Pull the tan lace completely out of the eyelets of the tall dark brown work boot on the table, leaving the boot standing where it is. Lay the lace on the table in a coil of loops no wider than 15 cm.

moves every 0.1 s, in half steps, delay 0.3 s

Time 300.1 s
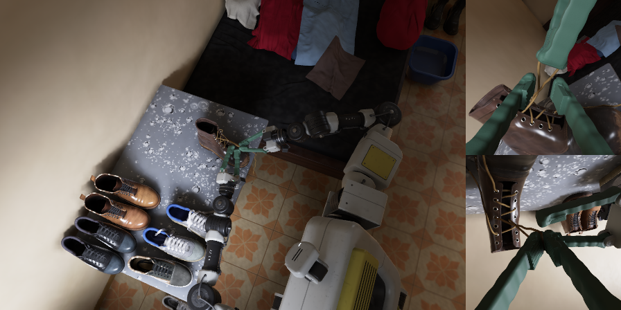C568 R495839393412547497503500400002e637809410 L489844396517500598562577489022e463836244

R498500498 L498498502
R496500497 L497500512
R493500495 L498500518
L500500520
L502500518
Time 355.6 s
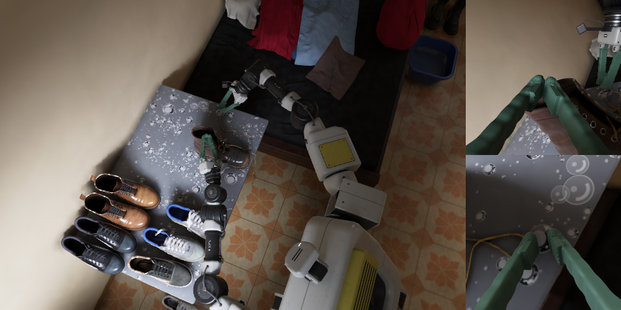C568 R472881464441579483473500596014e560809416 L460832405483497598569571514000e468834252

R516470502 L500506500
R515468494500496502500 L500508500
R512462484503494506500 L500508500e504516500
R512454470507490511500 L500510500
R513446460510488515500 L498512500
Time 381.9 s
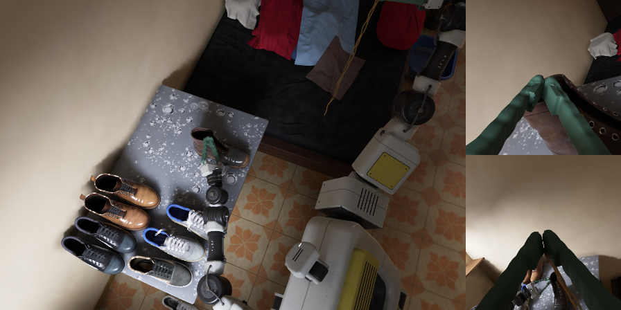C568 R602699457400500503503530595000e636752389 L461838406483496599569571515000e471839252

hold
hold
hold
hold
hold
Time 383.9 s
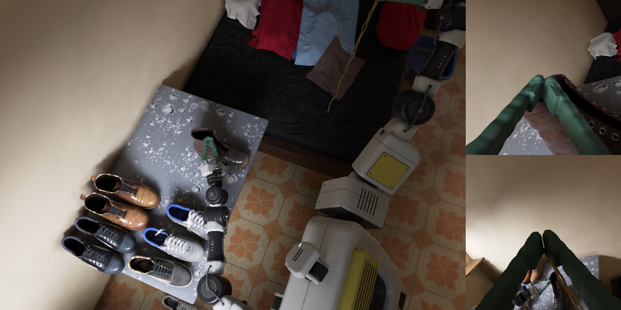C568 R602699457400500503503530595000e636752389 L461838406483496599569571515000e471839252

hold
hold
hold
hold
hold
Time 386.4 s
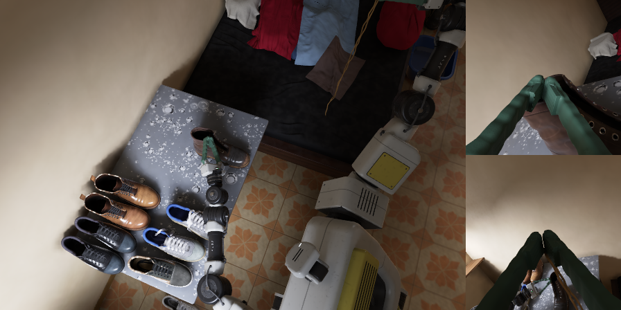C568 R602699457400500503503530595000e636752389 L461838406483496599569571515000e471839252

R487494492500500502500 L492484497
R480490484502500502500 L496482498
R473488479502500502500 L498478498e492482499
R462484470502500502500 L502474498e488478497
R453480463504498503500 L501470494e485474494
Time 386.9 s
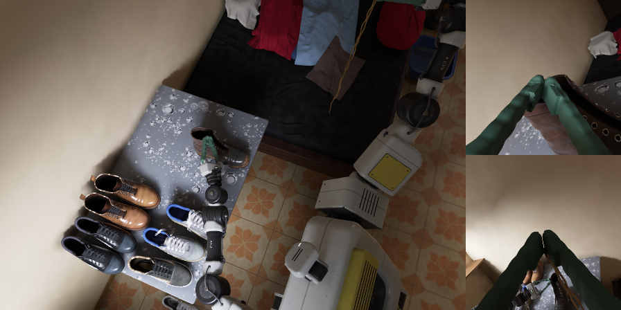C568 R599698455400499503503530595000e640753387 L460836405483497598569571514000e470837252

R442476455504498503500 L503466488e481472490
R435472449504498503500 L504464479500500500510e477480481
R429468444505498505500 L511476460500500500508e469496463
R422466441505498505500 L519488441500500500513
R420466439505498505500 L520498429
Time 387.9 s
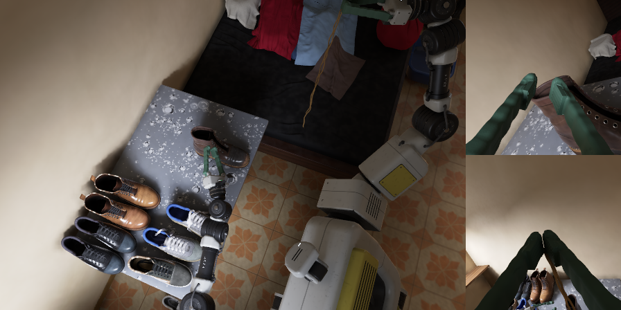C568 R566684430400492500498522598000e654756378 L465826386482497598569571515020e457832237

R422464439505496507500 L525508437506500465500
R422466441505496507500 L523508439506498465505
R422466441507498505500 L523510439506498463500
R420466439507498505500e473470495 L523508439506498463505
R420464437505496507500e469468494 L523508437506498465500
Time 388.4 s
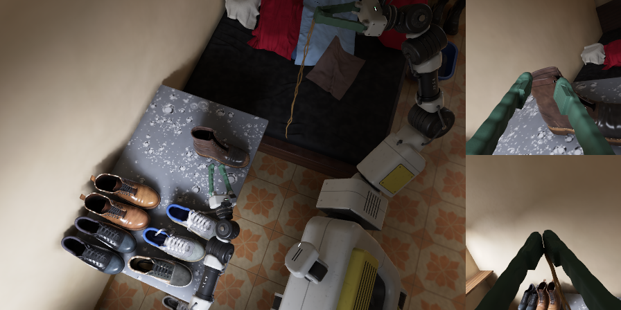C568 R544674413401487497495517598000e649753379 L472828368481497598582555517033e452840222

R422464439505496507500e463468496 L523508439506498465506
R420466441505498505500e454470504 L521508439506498465500
R420466439507498505500e450470506 L523508439506498465504
R420466439507496507500e446472507 L521508443506500467500
R422466439505496507500e442472505 L518506451505500473500
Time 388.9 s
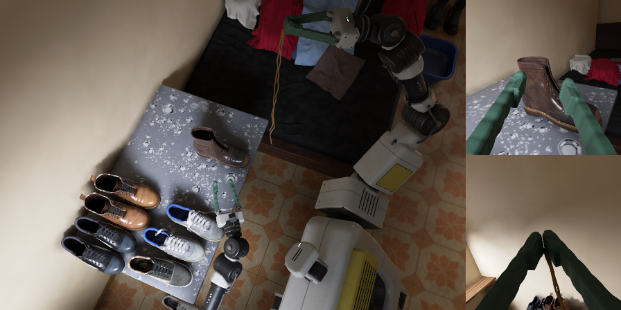C568 R523665397402483494492512599000e641745378 L478830351478499598595523521046e454852211

R422466441505498507500e438472504 L511506472502498484500
R423466443505498505500e434472502 L503502492
R427468446505498505500e433474498
R433470448505498505500e435476498
R442474455505498505500
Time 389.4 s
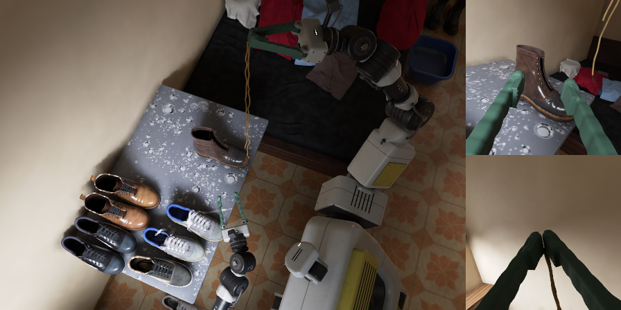C568 R501655380403479490489506599000e625736379 L482832339477501597597500523050e456859202

R449478462505498505500
R460482469e457490495
R469486476502498504500
R478492485
R487494490
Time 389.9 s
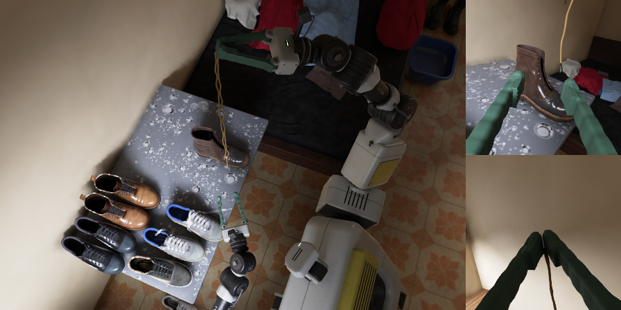C568 R485648367404475488487501599000e609729376 L482832339477501597597500523050e456859202

hold
R500498498
R500498500
hold
hold
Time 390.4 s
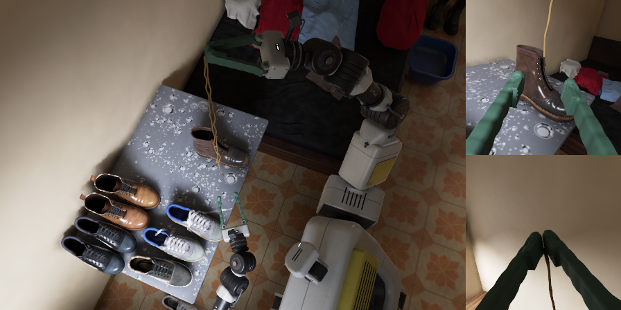C568 R480646364404474487486500599000e603727375 L482832339477501597597500523050e456859202

hold
hold
hold
R502500500
R502498500
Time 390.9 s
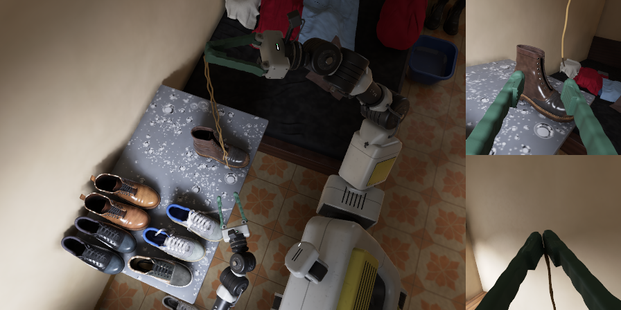C568 R480646364404474487486500599000e603727375 L482832339477501597597500523050e456859202

R502498500
hold
hold
hold
hold
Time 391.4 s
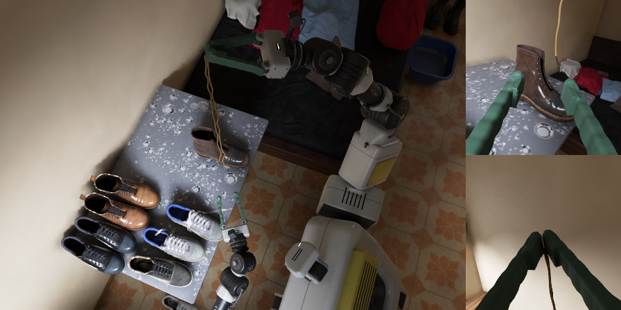C568 R481646364404474487486500599000e603727375 L482832339477501597597500523050e456859202

hold
hold
hold
hold
hold
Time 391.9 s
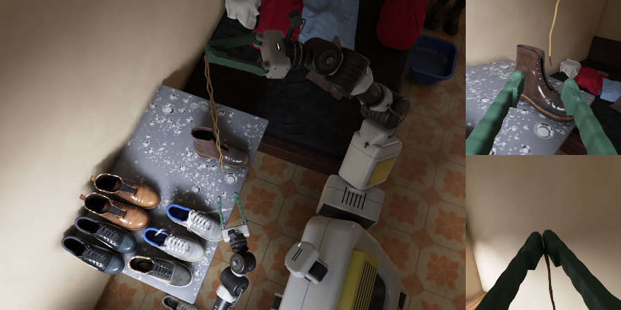C568 R481646364404474487486500599000e603727375 L482832339477501597597500523050e456859202

hold
hold
hold
hold
hold
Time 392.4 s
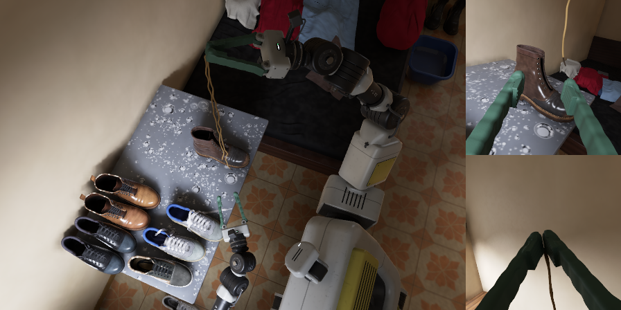C568 R481646364404474487486500599000e603727375 L482832339477501597597500523050e456859202

hold
hold
hold
hold
hold
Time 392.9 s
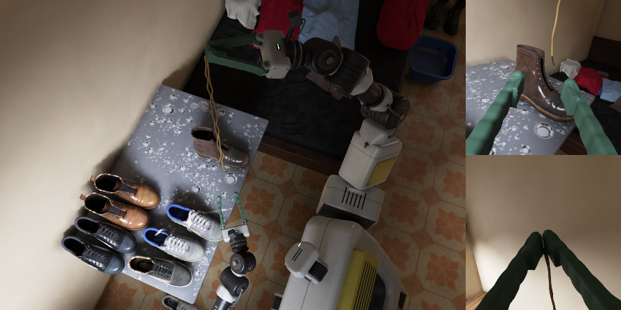C568 R481646364404474487486500599000e603727375 L482832339477501597597500523050e456859202

hold
hold
hold
hold
hold
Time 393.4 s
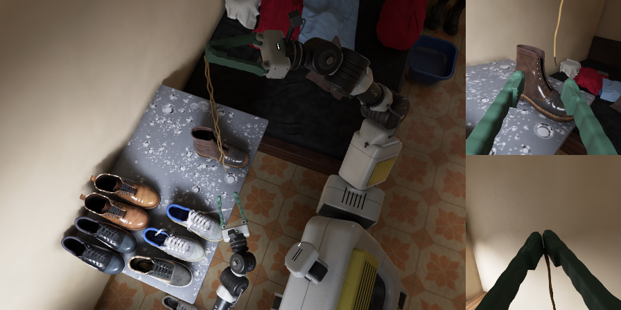C568 R481646364404474487486500599000e603727375 L482832339477501597597500523050e456859202

hold
hold
hold
hold
hold
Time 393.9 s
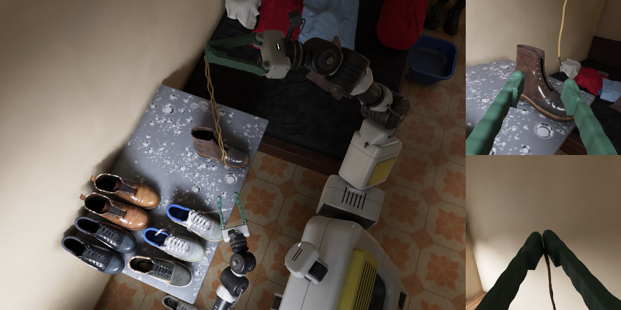C568 R481646364404474487486500599000e603727375 L482832339477501597597500523050e456859202

hold
hold
hold
hold
hold
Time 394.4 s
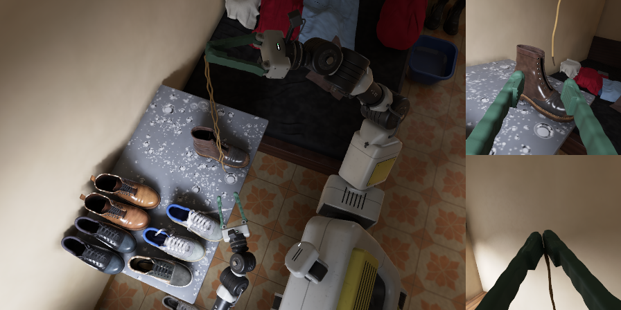C568 R481646364404474487486500599000e603727375 L482832339477501597597500523050e456859202

hold
hold
hold
hold
hold
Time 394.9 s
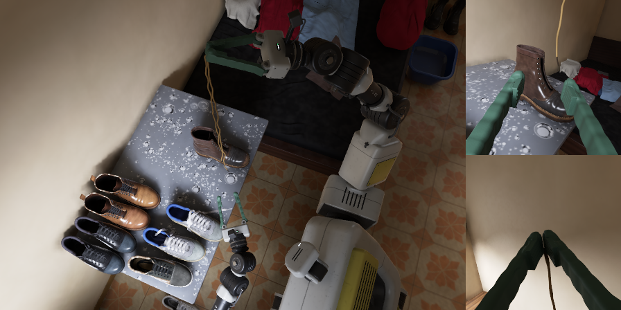C568 R481646364404474487486500599000e603727375 L482832339477501597597500523050e456859202

L505492522512502503494
L508486545525502505486
L507484560531500506500
L507480562533498508490
L509482557533498508500e545534559
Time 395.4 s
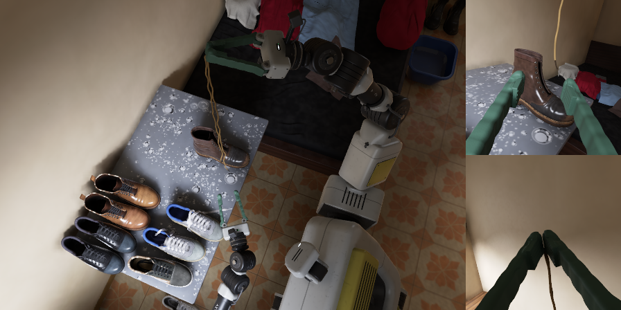C568 R481646364404474487486500599000e603727375 L483831342478495597598500522046e458861203

L508484547529498507500
L503490528519500504500
L501496510
hold
hold
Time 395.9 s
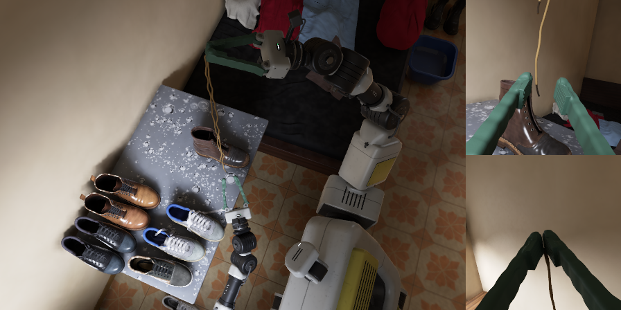C568 R481646364404474487486500599000e603727375 L485826357479467592597500522030e470872218

hold
hold
hold
hold
hold
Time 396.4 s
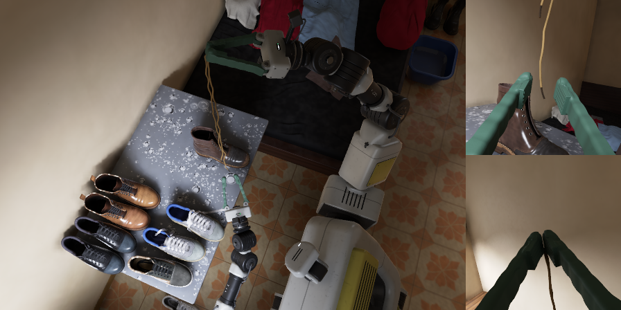C568 R481646364404474487486500599000e603727375 L485826357479466592598500522030e471872219

hold
hold
hold
hold
hold
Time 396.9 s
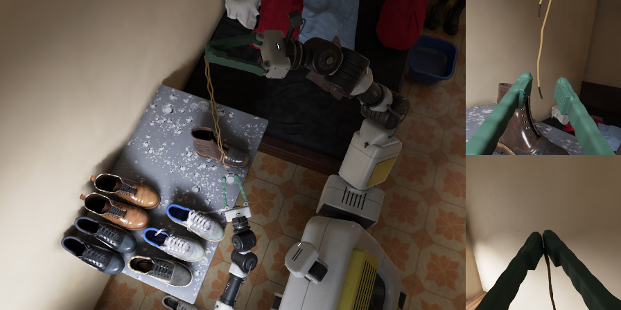C568 R481646364404474487486500599000e603727375 L485826357479466592598500522030e471872219

hold
hold
hold
hold
hold
hold
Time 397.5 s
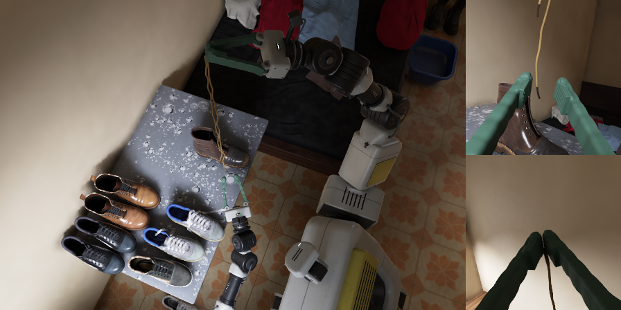C568 R481646364404474487486500599000e603727375 L485826357479466592598500522030e471872219

hold
L497496508504500502497
L494492517508500503494
L492490519510500503500
L490492519510500503500
L492492521510500503500
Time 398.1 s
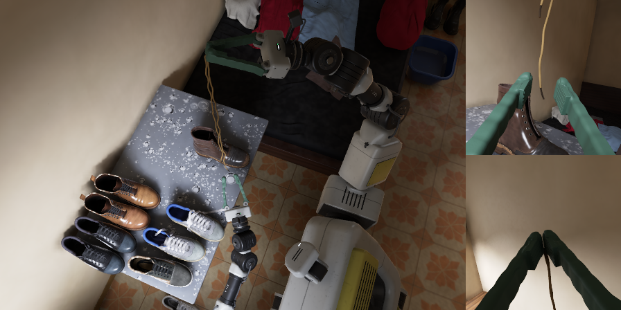C568 R481646364404474487486500599000e603727375 L485826358479465591598500522029e471872220

L492492519510500501500
L495494511
L498498504502500500497
hold
L500500500500500500476
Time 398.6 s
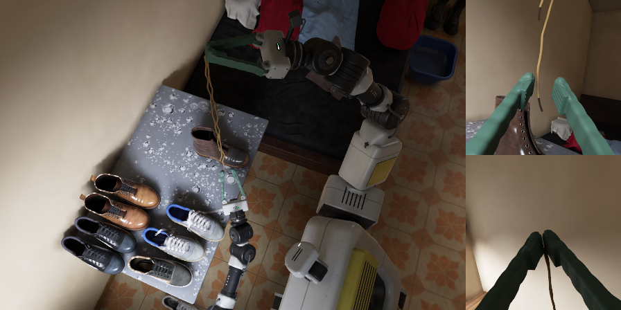C568 R481646364404474487486500599000e603727375 L482823363480456587598500522024e474872225

hold
hold
hold
hold
hold
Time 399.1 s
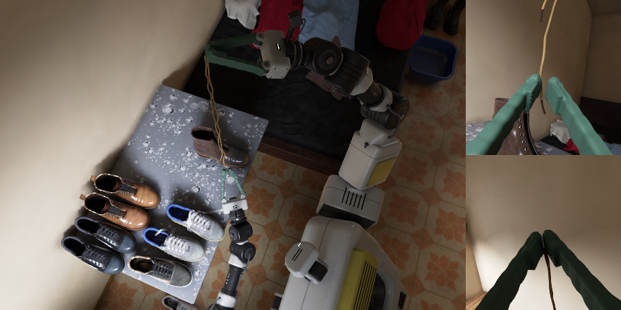C568 R481646364404474487486500599000e603727375 L482823364480455587598500522001e474872226

hold
hold
hold
hold
hold
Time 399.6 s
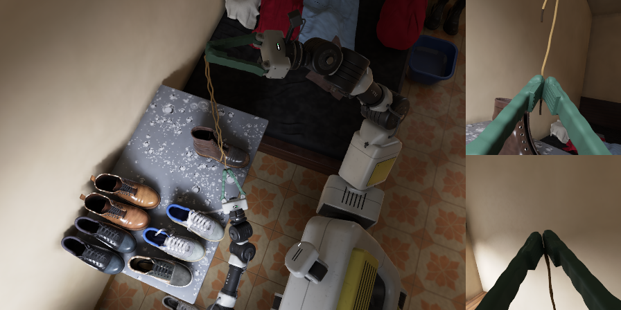C568 R481646364404474487486500599000e603727375 L482823364480455587598500522000e474872226

hold
hold
hold
hold
hold
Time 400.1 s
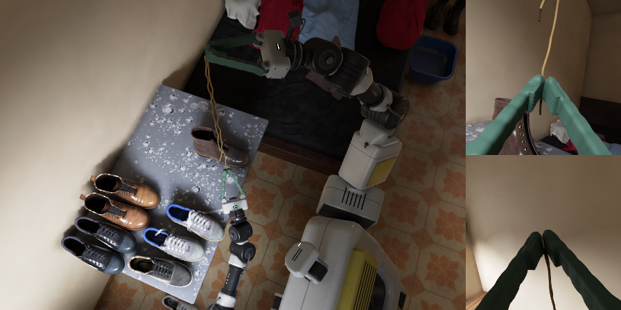C568 R481646364404474487486500599000e603727375 L482823364480455587598500522000e474872226

hold
hold
hold
L500500500500500500520
hold
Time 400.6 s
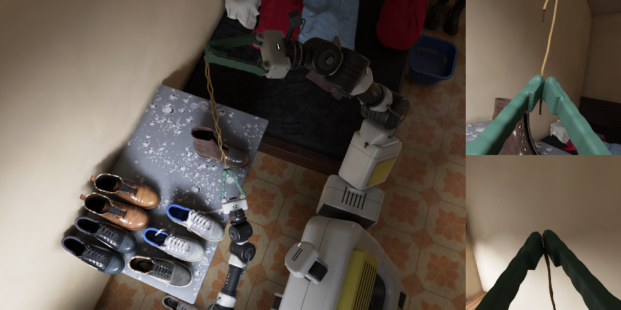C568 R481646364404474487486500599000e603727375 L482823364480455587598500522000e474872226

hold
hold
hold
hold
L500502500502500502500
